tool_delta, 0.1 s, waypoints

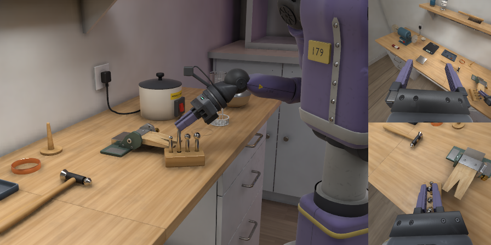R -10 320 936, -79 58 -19, -23 0 97, 11. L 91 -79 444, -96 27 -9, -10 -2 100, 68. Camera 423, 0 32 95, 100 0 0

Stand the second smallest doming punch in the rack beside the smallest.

R497500502500500500492 L500500501500500500500
